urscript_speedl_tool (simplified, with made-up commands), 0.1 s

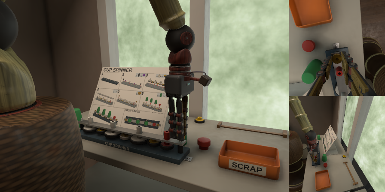R 103 248 611, 0 100 0, -63 0 -78, 27. Camera 338, -1 21 98, 100 4 0

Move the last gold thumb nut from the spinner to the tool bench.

speedl(in_tool([0.000, 0.000, -0.010, 0.00, 0.00, -1.92]), a=5)
rq_move(213)
